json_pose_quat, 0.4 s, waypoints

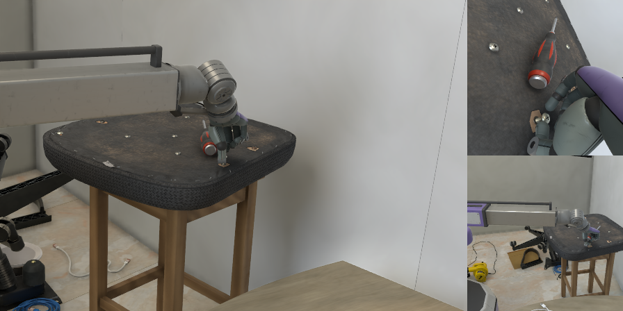R 558 734 210, 18 4 -98, -21 98 0, 4, tips 18 32 104, 18 65 104, 7 36 87, -8 31 78, -18 33 70. Camera 964 -712 783, -24 90 -35, 96 28 7
{"arm": {"position": [0.558, 0.734, 0.210], "rotation": [0.093, -0.103, 0.990, 0.010], "gripper": 0.004, "thumb": [0.018, 0.032, 0.104], "index": [0.018, 0.065, 0.104], "middle": [0.007, 0.036, 0.087], "ring": [-0.008, 0.031, 0.078], "little": [-0.018, 0.033, 0.070]}}

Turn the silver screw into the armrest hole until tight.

{"arm": {"position": [0.558, 0.735, 0.210], "rotation": [0.092, -0.088, 0.992, 0.008], "gripper": 0.000, "thumb": [0.018, 0.037, 0.104], "index": [0.019, 0.057, 0.104], "middle": [0.006, 0.036, 0.086], "ring": [-0.009, 0.032, 0.077]}}
